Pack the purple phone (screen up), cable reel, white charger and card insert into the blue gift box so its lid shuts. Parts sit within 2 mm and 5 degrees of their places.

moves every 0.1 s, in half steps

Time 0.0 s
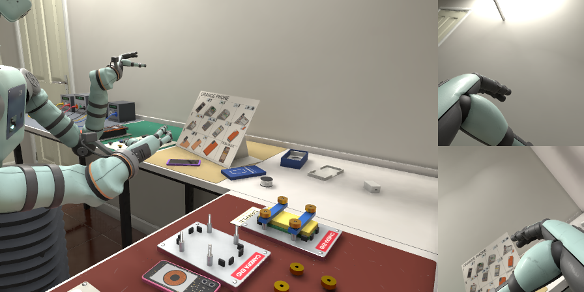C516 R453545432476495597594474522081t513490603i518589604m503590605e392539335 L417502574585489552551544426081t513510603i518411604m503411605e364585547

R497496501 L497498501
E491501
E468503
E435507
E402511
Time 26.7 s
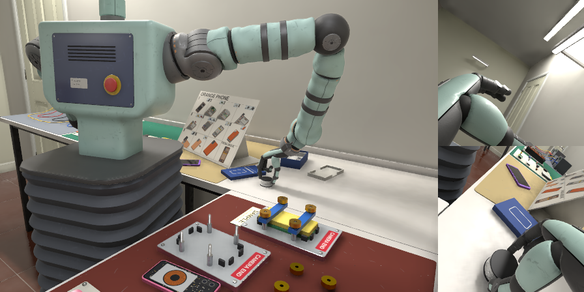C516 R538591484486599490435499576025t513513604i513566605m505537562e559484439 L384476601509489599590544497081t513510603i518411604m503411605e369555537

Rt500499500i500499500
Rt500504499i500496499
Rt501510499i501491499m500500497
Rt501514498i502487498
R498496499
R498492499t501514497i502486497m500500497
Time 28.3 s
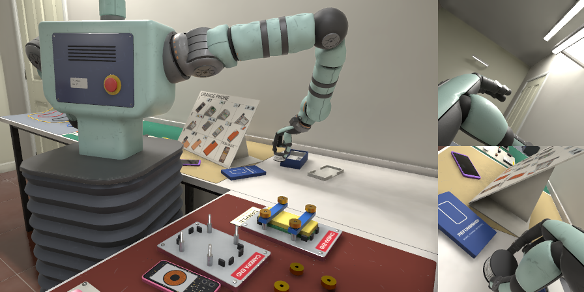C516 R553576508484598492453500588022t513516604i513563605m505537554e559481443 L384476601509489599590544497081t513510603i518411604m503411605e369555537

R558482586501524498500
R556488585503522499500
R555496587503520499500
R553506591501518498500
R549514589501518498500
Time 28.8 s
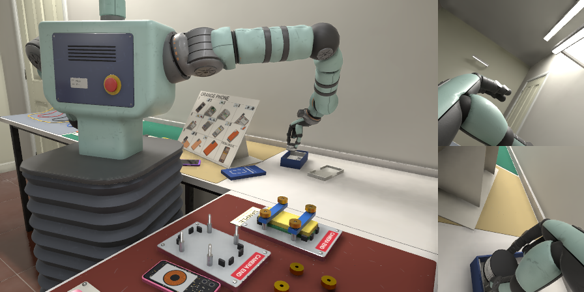C516 R569574532482598496471499596022t513516604i513563605m505538553e561488460 L384476601509489599590544497081t513510603i518411604m503411605e369555537

R541518579501514498500
R532520566502512496500
R523518549502510496500
R514512533501506498500
R506506515
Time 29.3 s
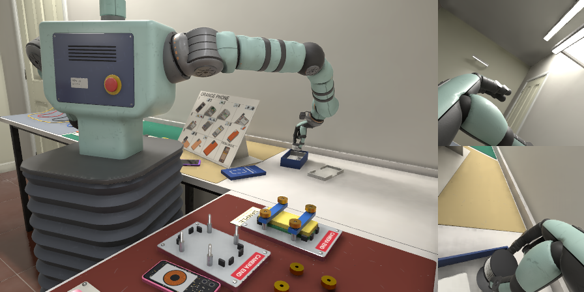C516 R577579549482598497481499598022t513516604i513563605m505538553e559498476 L384476601509489599590544497081t513510603i518411604m503411605e369555537

R501500503
hold
hold
R496508498502500496500
R496520498
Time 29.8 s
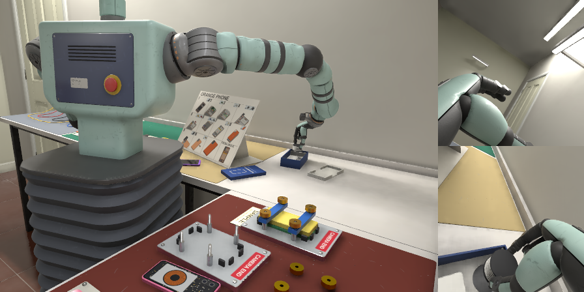C516 R578581550483599498481499598022t513516604i513563605m505538553e558499477 L384476601509489599590544497081t513510603i518411604m503411605e369555537

R496526498
R498530499501500498500
R498524499
R496514498
R496506498
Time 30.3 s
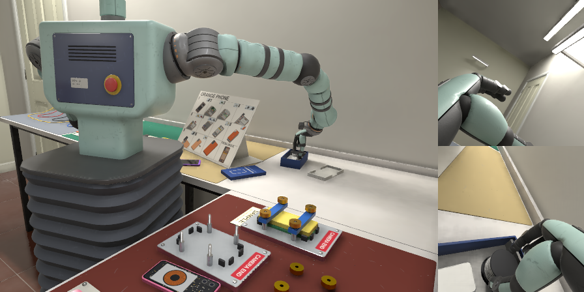C516 R578588550484599499481498598022t513516604i513563605m505538553e557505478 L384476601509489599590544497081t513510603i518411604m503411605e369555537

R496504498
R496504498
R498502499
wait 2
Rt501510498i501489498
R496498498t500504500i500496500
Rt500499500i500501500
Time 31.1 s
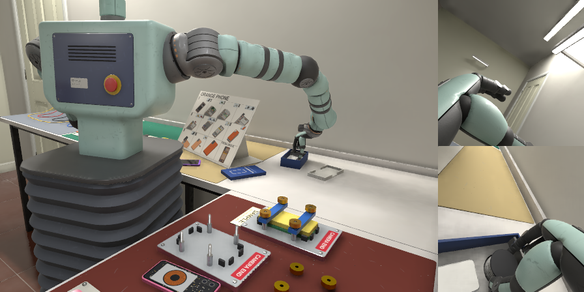C516 R578590550484599499481498598023t513515604i513563605m505538553e557506479 L384476601509489599590544497081t513510603i518411604m503411605e369555537

Rt500499500i500501500
Rt500498500i500502500
R498496499t500498500i500502500
R498488499t500496500i500504500
R496478498t500497500i500503500
R496464498m500499504
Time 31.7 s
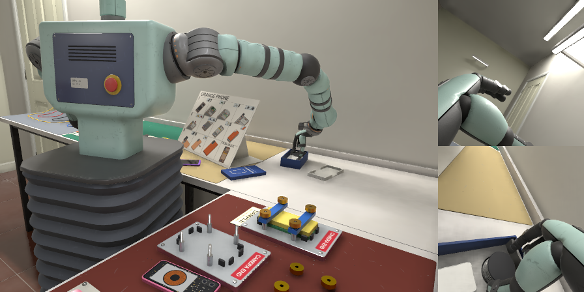C516 R578587550484599499481498598030t513511604i513568605m505538553e557505478 L384476601509489599590544497081t513510603i518411604m503411605e369555537

R496456498m500498506
R496468498m500499506
Rm500500505
R498496499m500501504
hold
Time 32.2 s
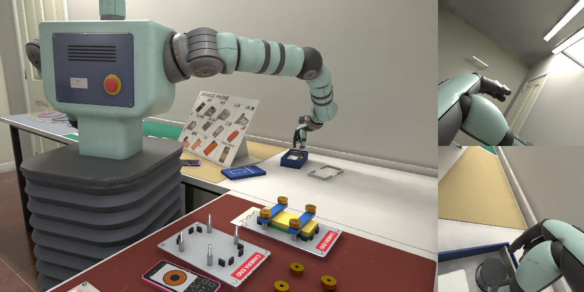C516 R578583550484599499481498598030t513510604i513568605m505537561e558500477 L384476601509489599590544497081t513510603i518411604m503411605e369555537

R498494495t500498500i500503500m500500502
R501486482502494496500t500492500i500508500
R505476466504486493500t500487500i500513500
R510466444505478487500t500485500i500515500
R514462425507472483500t500489500
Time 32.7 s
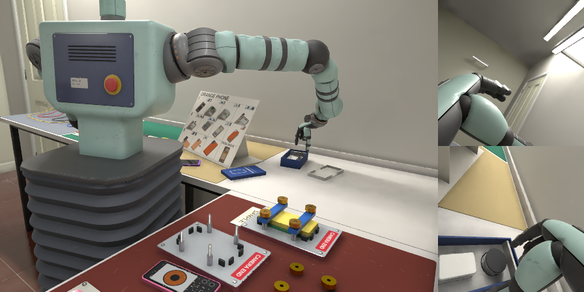C516 R580578541492600501469497595051t513496605i512583605m505536562e560496470 L384476601509489599590544497081t513510603i518411604m503411605e369555537

R515470415509470484500
R516484408509470484500
R518498409507468483500
R518508414507468483500
R518516421506472485500
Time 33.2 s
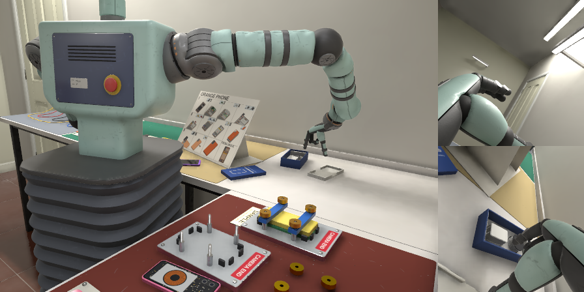C516 R586577517507599508443497582056t513493604i512586605m505536562e562490453 L384476601509489599590544497081t513510603i518411604m503411605e369555537

R518520430505476487500
R513516448503480490500
R508512461502486492500
R503506479
R499498493501498498500e500498504
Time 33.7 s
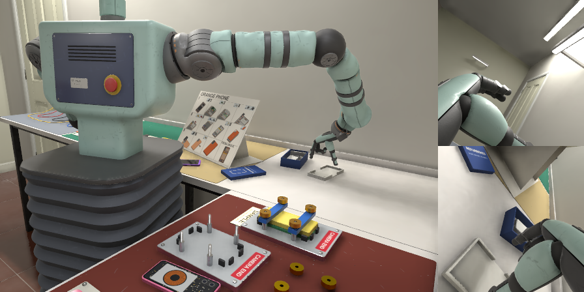C516 R589581507512598512432499574056t513493604i512586605m505536562e561491448 L384476601509489599590544497081t513510603i518411604m503411605e369555537

R498496499e500496509
hold
hold
R498514499
R498532499
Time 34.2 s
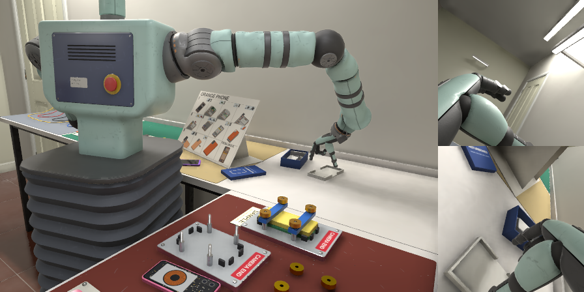C516 R589584507512598513432499573056t513493604i512586605m505536562e562492449 L384476601509489599590544497081t513510603i518411604m503411605e369555537

R498536499
R498536499
R498528499500500500500
R498518499
R498510499
